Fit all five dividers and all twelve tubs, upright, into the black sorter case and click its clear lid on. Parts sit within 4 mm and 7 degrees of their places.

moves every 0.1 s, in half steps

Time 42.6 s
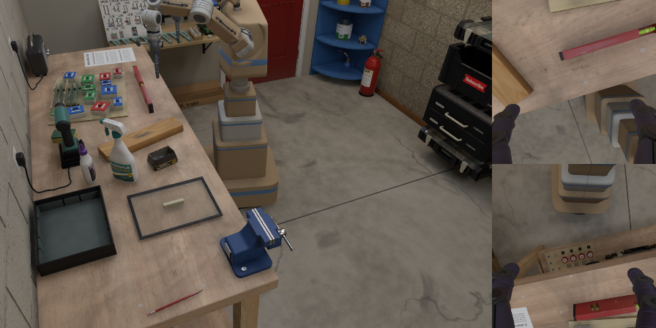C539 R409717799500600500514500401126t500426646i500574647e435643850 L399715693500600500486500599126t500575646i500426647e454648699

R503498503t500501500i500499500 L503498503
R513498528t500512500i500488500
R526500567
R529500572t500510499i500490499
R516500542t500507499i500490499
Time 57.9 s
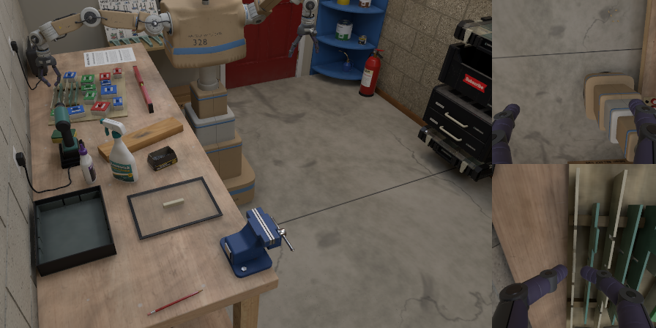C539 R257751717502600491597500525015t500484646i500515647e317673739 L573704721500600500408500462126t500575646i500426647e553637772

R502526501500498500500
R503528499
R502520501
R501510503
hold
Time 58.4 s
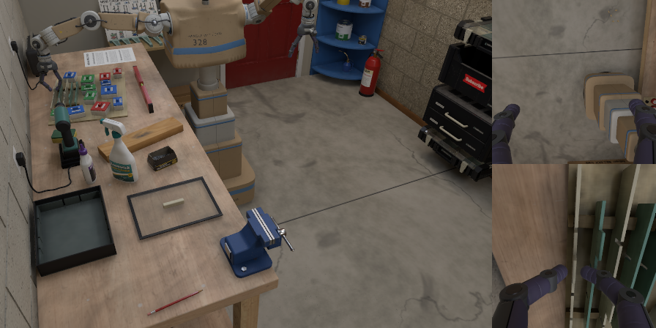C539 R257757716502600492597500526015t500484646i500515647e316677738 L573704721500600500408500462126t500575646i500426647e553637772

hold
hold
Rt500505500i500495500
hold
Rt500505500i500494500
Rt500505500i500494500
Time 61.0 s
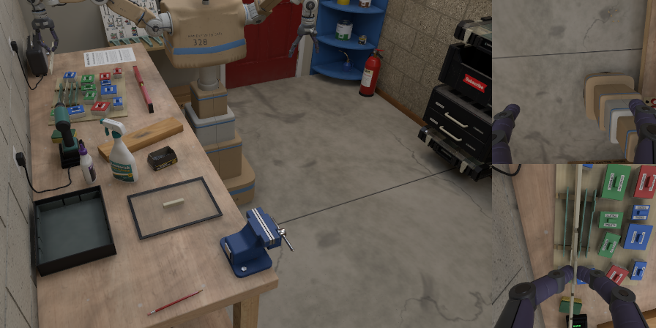C539 R273699708505600494595497531000t500493645i500507646e331644734 L573704721500600500408500462126t500575646i500426647e553637772

R548436479499494496500
R533454486
R522470493499498497500
hold
hold
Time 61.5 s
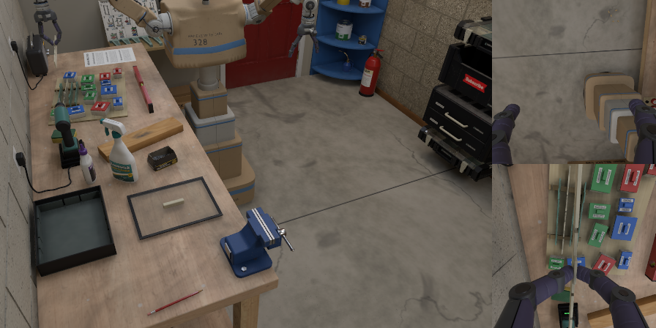C539 R280691705507600494594495533000t500493645i500507646e337639733 L573704721500600500408500462126t500575646i500426647e553637773

R501496504501500498500
hold
hold
R501498503
hold
B503500500
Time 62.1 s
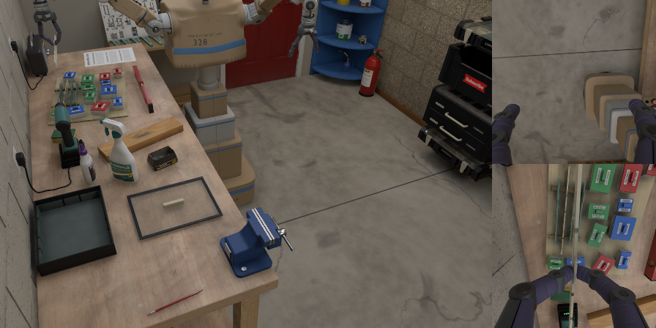C539 R279691704508600494594494533000t500493645i500507646e336640732 L573704721500600500408500462126t500575646i500426647e553637772

B506500500
B509500500
B511501500
B515501500
B518501500
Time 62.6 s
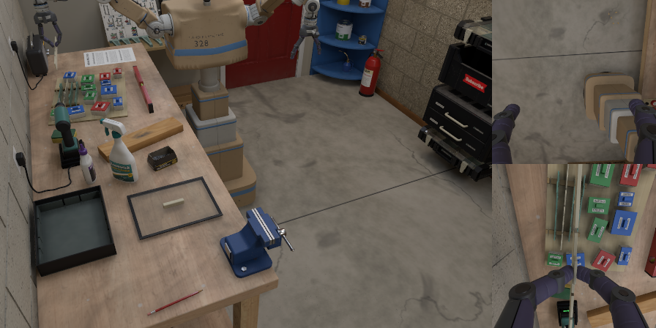C539 R282691699508600494594494533000t500493645i500507646e338640728 L575704716500600500408500462126t500575646i500426647e555637768

B521501500
B524501500
B526501500
B530502500
B532502500
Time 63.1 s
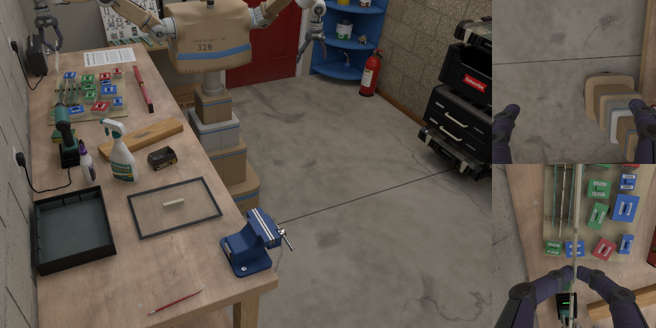C539 R287691687508600494594494533000t500493645i500507646e344640716 L581704704500600500408500462126t500575646i500426647e561637757

B534502499
B536502499
B539502500
B542502500
B543502499
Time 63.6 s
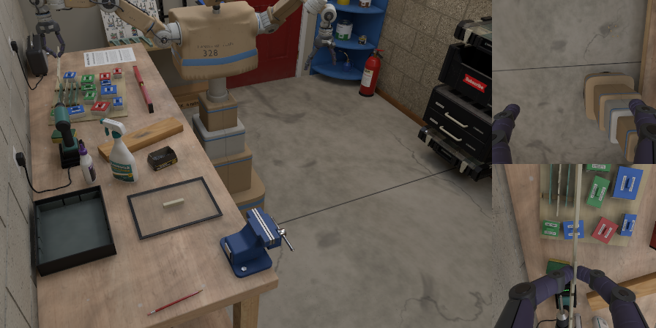C539 R296691670508600494594494533000t500493645i500507646e352640699 L589704686500600500407500462126t500575646i500426647e569637739

B546502499
B546502500
B548502500
B550503499
B551503499
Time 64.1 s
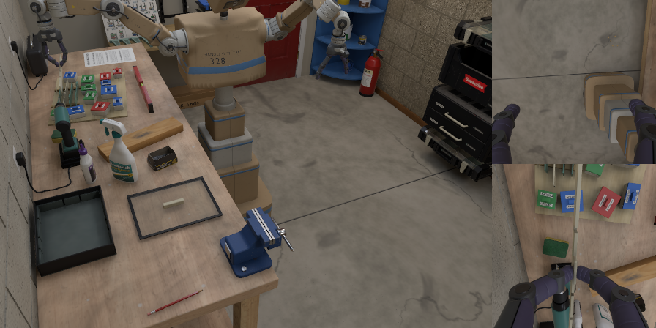C539 R306691648508600494594494533000t500493645i500507646e362640678 L599704663500600500407500462126t500575646i500426647e579637717

B552503500
B553502500
B554502499
B555503499
B555503500
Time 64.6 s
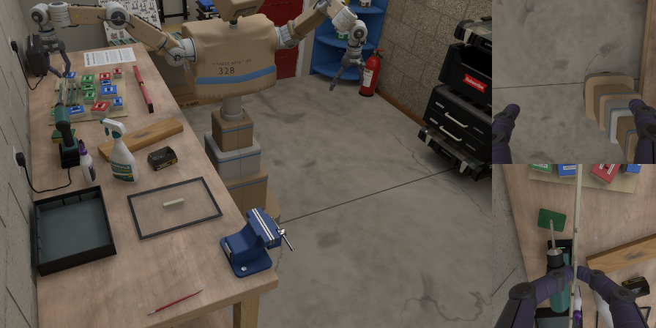C539 R317691623508600494594494533000t500493645i500507646e373640653 L611704637500600500407500462126t500575646i500426647e591637692

B555503500
B555503499
B555503499
B555502500
B554502500
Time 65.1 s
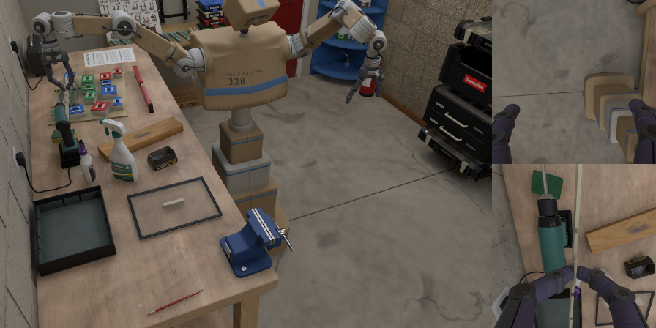C539 R329691598508600494594494533000t500493645i500507646e385640628 L623704612500600500407500463126t500575646i500426647e602637666

B554503499
B553503499
B553503499
B550502500
B550502500
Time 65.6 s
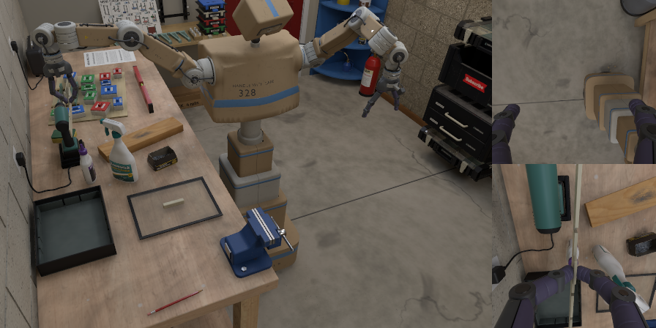C539 R340691574508600494594494532000t500493645i500507646e396640603 L634704587500600500407500463126t500575646i500426647e614637642

B549503500
B547503499
B545502499
B543502499
B541502500
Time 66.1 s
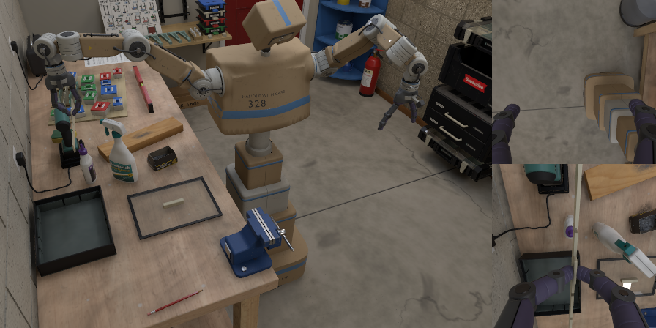C539 R350691553508600494595494532000t500493645i500507646e406640582 L644704566500600500407500463126t500575646i500426647e624637620

B538502500
B538502500
B534502500
B531501500
B528501499
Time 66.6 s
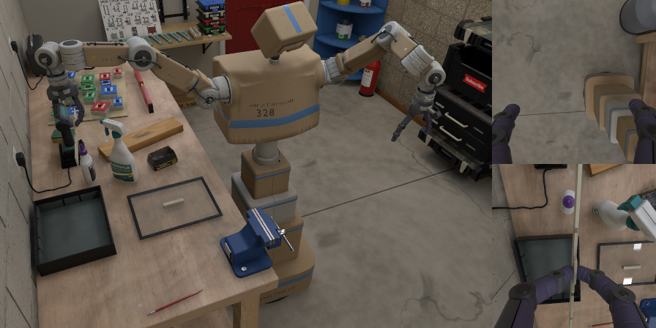C539 R357691537508600494595494532000t500493645i500507646e414640565 L651704550500600500407500463126t500575646i500426647e631637603

B526501499
B524501500
B521501500
B517501500
B514501500
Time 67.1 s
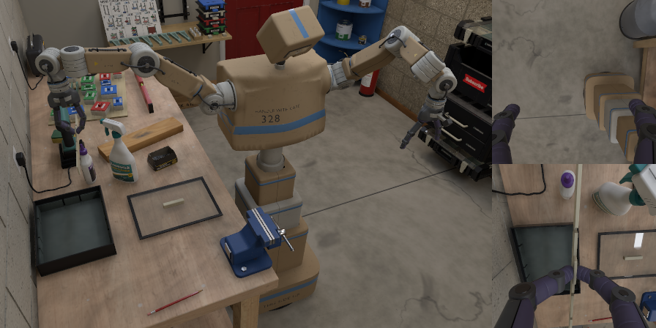C539 R362691527508600494595494532000t500493645i500507646e418640555 L655704539500600500407500463126t500575646i500426647e636637592

B511501500
B509501500
B506500500
hold
hold
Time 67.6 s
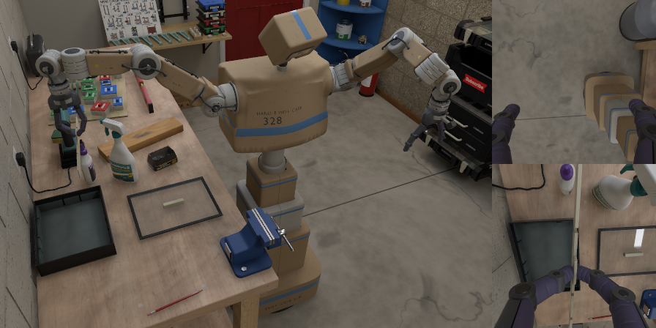C539 R363691524508600494595494532000t500493645i500507646e420640551 L657704536500600500407500463126t500575646i500426647e638637589

hold
hold
hold
hold
hold
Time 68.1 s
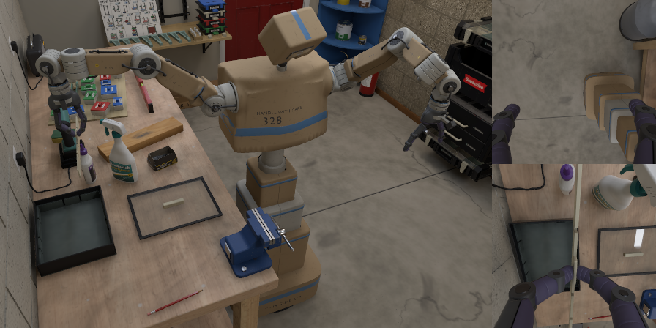C539 R363691524508600494595494532000t500493645i500507646e420640551 L657704537500600500407500463126t500575646i500426647e638637589

hold
R502508494
R502522482499498502500
R502540467499496504500
R500556453499494504500
R499572440498494506500t500520489i500466478
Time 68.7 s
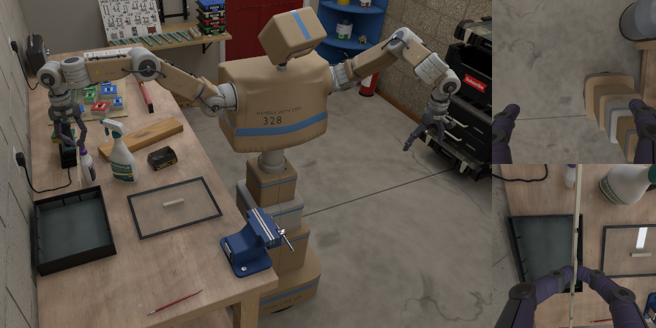C539 R363699518506600494594496534000t500493645i500507646e419642549 L657704537500600500407500463126t500575646i500426647e638637589

R498586429495494507500
R498590425495494507500
R500590425495494507500
R500588436496494505500
R501584451496494505500
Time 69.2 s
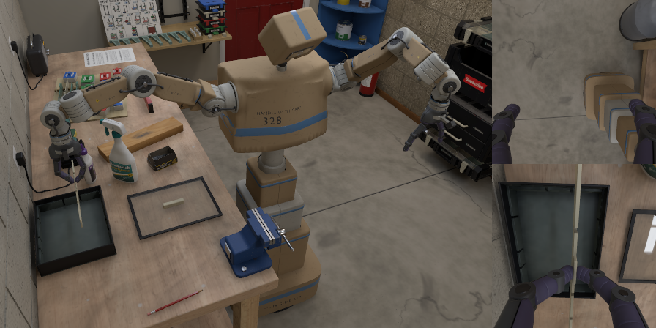C539 R363723499502600493592501539000t500493645i500507646e416653540 L656704537500600500407500463126t500575646i500426647e638637589

R499584474
R499578491
R502562501
R501544503
R501520503
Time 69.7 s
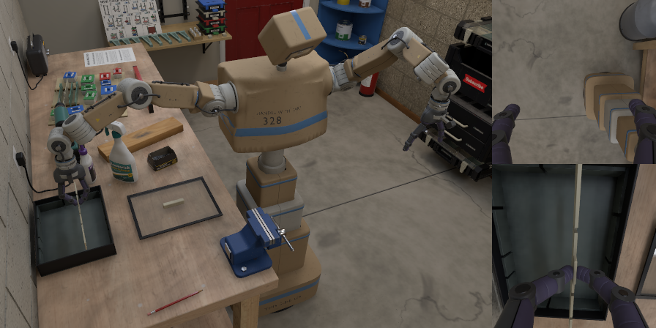C539 R362741495501600492591502541000t500493645i500507646e413661538 L656704537500600500407500463126t500575646i500426647e638637589

hold
hold
hold
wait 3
R502496505
hold
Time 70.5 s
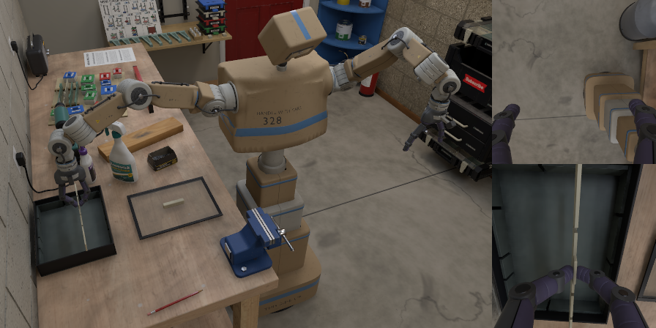C539 R362742495501600492591503541000t500493645i500507646e412662538 L657704537500600500407500463126t500575646i500426647e638637589

hold
hold
R494500517503500491500
R485504529506502485500
R488512527505502487500
R497514514502500494500
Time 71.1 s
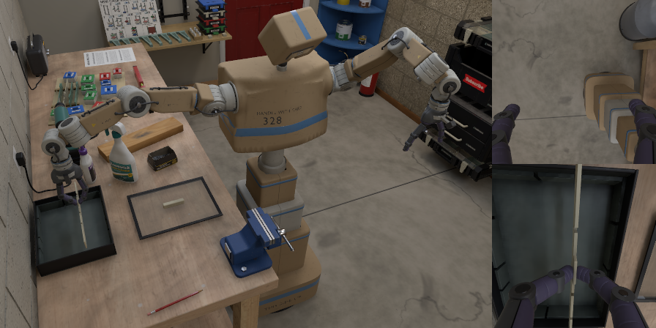C539 R360744499508600495592495540000t500493645i500507646e410668537 L656704537500600500407500463126t500575646i500426647e638637589

R504510501
R506504496
R504502499498500499500
R503504503496500499500
R500504506494500498500
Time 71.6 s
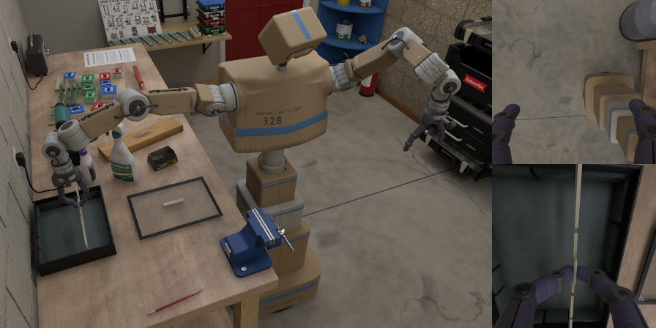C539 R361746498509599494591494540000t500493645i500507646e410671537 L657704537500600500407500463126t500575646i500426647e638637589

R499502508
R502498507
hold
hold
hold
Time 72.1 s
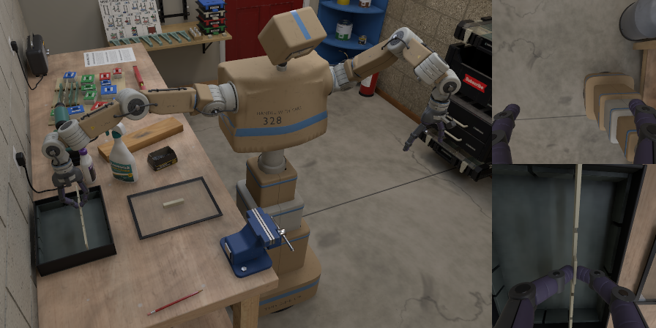C539 R360747498510599493591494540000t500493645i500507646e409671538 L657704537500600500407500463126t500575646i500426647e638637589

R501506503
R503518503
R502518505
R502510505498500499500
hold
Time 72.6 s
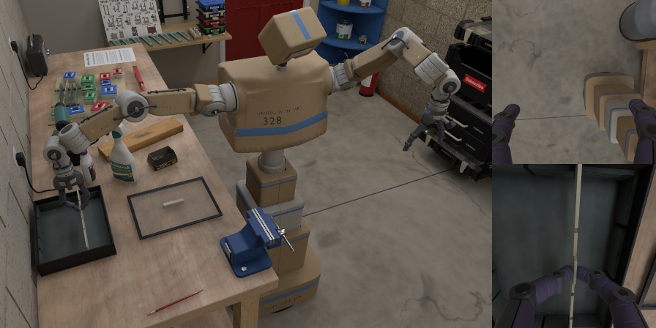C539 R360751498510599492591494541000t500493645i500507646e409673538 L656704537500600500407500463126t500575646i500426647e638637589

R499498502
hold
hold
R506498507
R508498507
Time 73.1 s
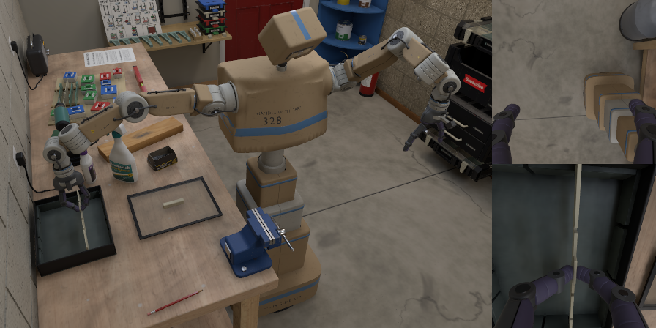C539 R360751499510599492591494541000t500493645i500507646e409673538 L657704537500600500407500463126t500575646i500426647e638637589

R506496507499500502500
R505496504
R501498503
R499500502
hold
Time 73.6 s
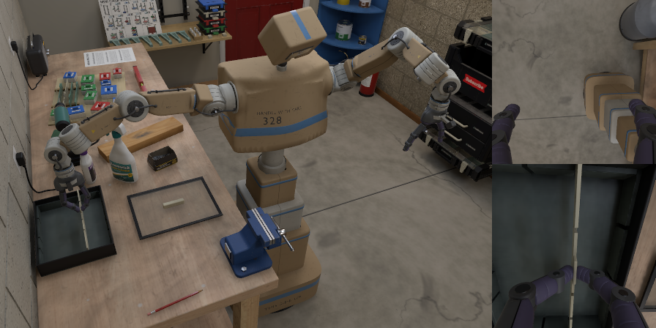C539 R360752498510599492591494540000t500493645i500507646e409672538 L657704537500600500407500463126t500575646i500426647e638637589

hold
hold
R502510505
R503524503
R502528505
R502520505
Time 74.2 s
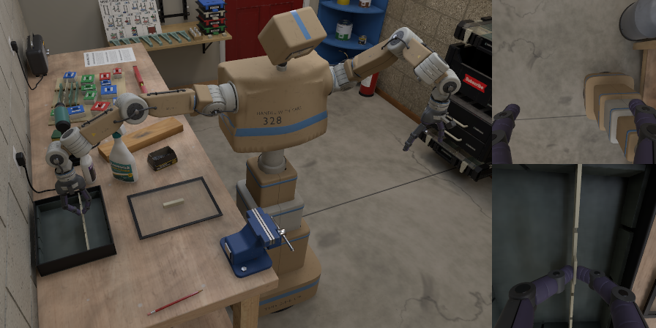C539 R360756498510599492591494540000t500493645i500507646e408675538 L657704537500600500407500463126t500575646i500426647e638637589

R503512503
R503506503
R501502503
hold
hold
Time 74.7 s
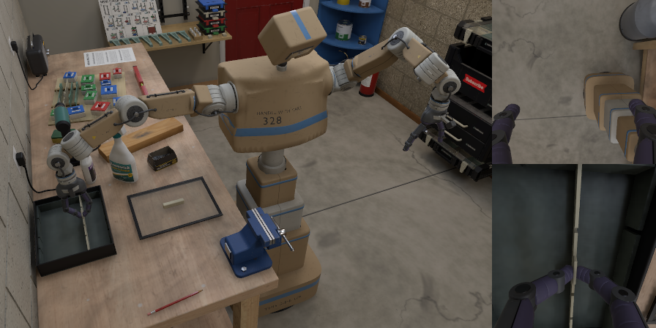C539 R360759498510599492591494540000t500493645i500507646e408677538 L657704537500600500407500463126t500575646i500426647e638637589

hold
Rt500511495i500482491
Rt500499500i500499500
Rt500498500i500502500
Rt500496500i500504500
Rt500494500i500507500
Rt500493500i500507500
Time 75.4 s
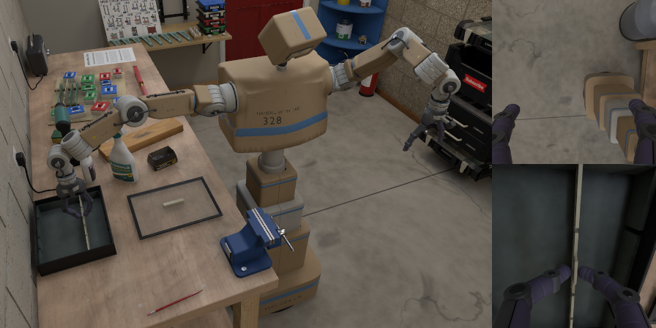C539 R360759498510599492591494540010t500487646i500513647e408677538 L656704537500600500407500463126t500575646i500426647e638637589

Rt500496500i500504500
hold
R502486505
R502470505
R502450505500506500500
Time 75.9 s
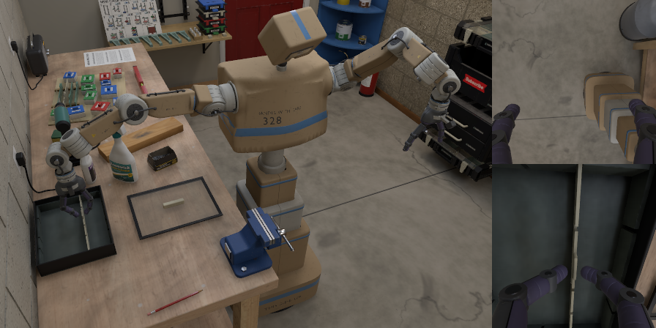C539 R360756498510599492591495540015t500484646i500516647e408675538 L656704537500600500407500463126t500575646i500426647e638637589

R503434510498516499500
R501424515496534499500
R498422523496552499500
R496420528496568501500
R495412530495582502500
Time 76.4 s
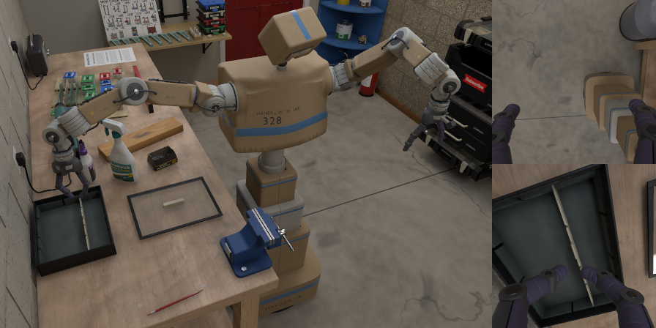C539 R359737502504599485600496500015t500484646i500516647e409663544 L657704537500600500407500463126t500575646i500426647e638637589

R495406532495590502500
R496406535495592502500
R496404533495592502500
R495404532496592505500
R494408528496588505500
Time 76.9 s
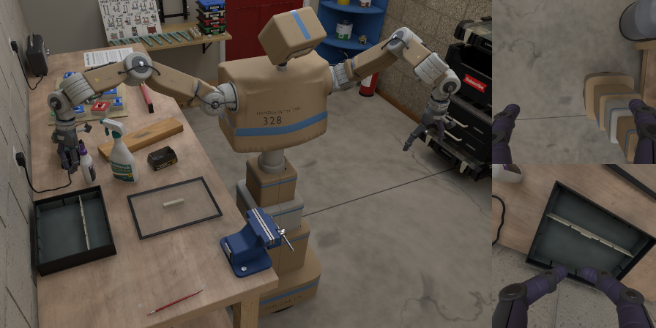C539 R356714510487598483570496428015t500484646i500516647e411649556 L657704537500600500407500463126t500575646i500426647e638637589

R495420526498578506500
R497436520499562504500
R498454516499544502500e524482475
R500470511499528502500e516488480
R502484507e509494488
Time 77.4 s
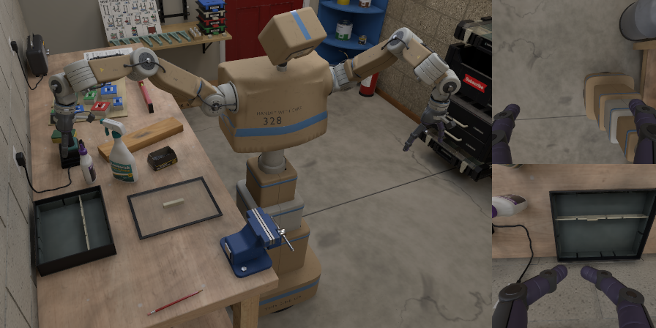C539 R355701513478597489533497406015t500484646i500516647e417643552 L657704537500600500407500463126t500575646i500426647e638637589

hold
hold
hold
B499500500
R501498503500500500500 B494500500
B486500501
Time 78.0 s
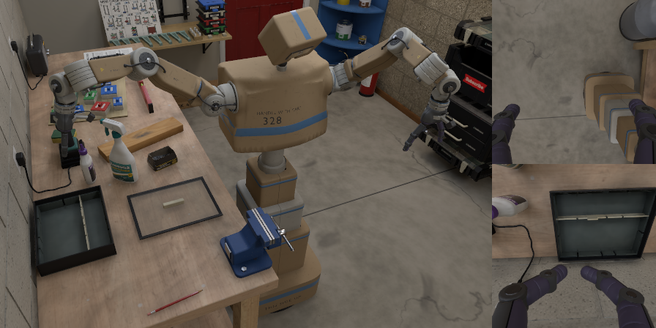C539 R355701514478597489533497406015t500484646i500516647e417643553 L656704537500600500407500463126t500575646i500426647e637637590

B478500501
B471500501
R502496507 B464499501
B457499501
B451499502
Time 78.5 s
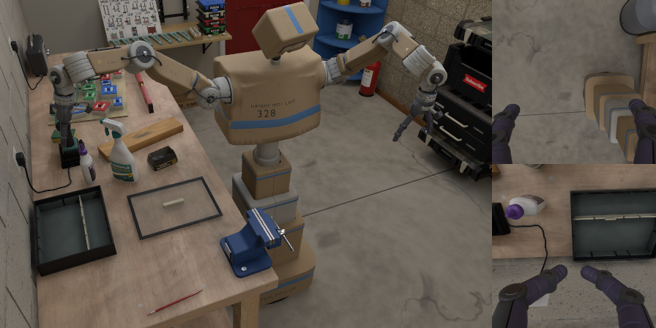C539 R349701528478597489534497406015t500484646i500516647e411643567 L650704552500600500407500463126t500575646i500426647e631637605

B445500502
B440499502
B436499502
B431499503
B427499503
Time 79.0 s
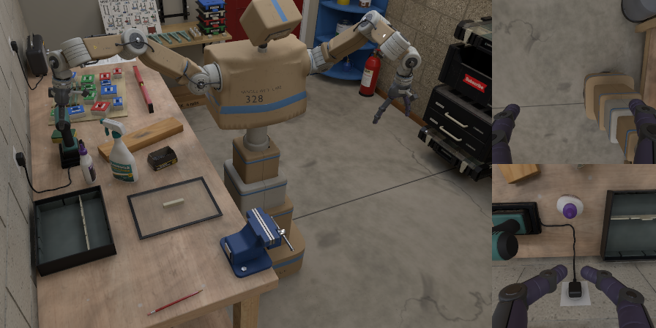C539 R338701555478597489534497406015t500484646i500516647e400643595 L639704582500600500407500462126t500575646i500426647e620637634

B424499502
B423499502
B424499503
B423499503
B424499503
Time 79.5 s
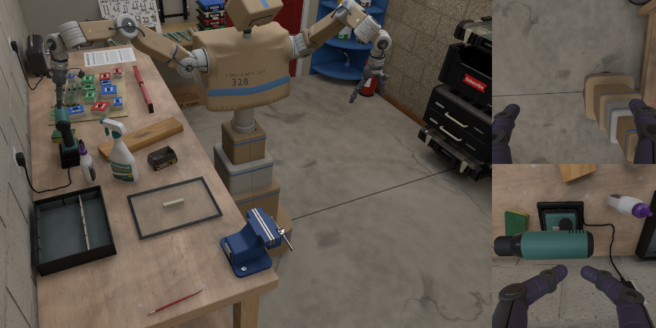C539 R324701589478597489535497406015t500484646i500516647e385643629 L624704619500600500408500461126t500575646i500426647e604637670

B424499503
B426499502
B431499502
B434499502
B439500502
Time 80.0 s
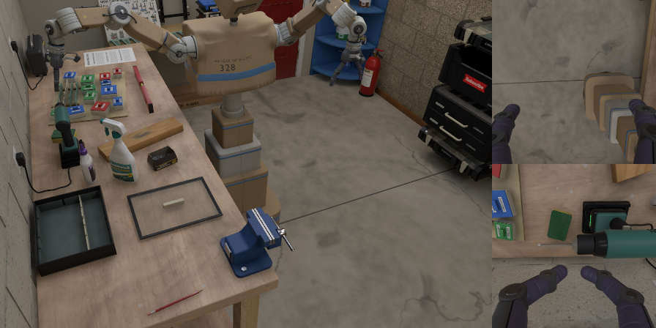C539 R310701621478597488536497407015t500484646i500516647e371643661 L610704654500600500408500460126t500575646i500426647e590637704

B442500502
B450499502
B455499502
B462500501
B469500501
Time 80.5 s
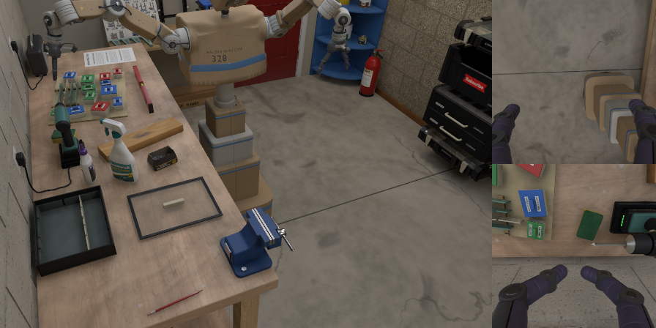C539 R300701643478597488537497407015t500484646i500516647e361643684 L600704677500600500408500460126t500575646i500426647e579637728

B476500501
B483500501
B491500500
hold
hold
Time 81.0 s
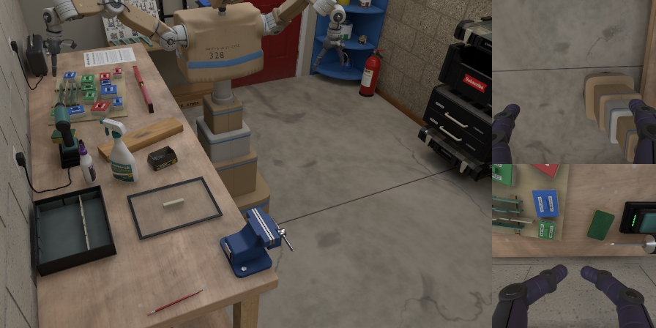C539 R297701650478597488537497407015t500484646i500516647e358643691 L597704685500600500409500460126t500575646i500426647e576637735

hold
hold
R499498508500502500500
R496506516500510500500
R493518525499520502500e491500524
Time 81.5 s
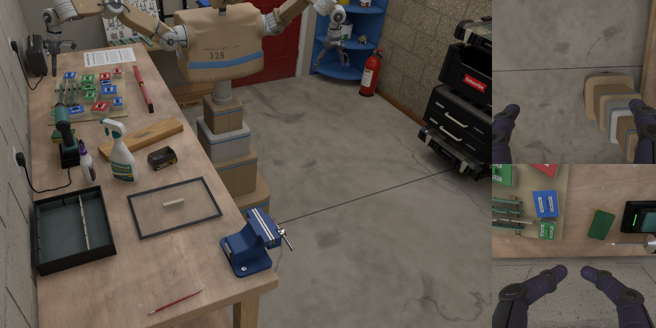C539 R297702651478597489534497406015t500484646i500516647e357643691 L597704684500600500409500460126t500575646i500426647e577637736

R489534541499536504500e483502541
R483546558501550504500e480508544
R475560574502564505500e476516536
R470570583502574507500e475522527
R468578586502580507500e476530514
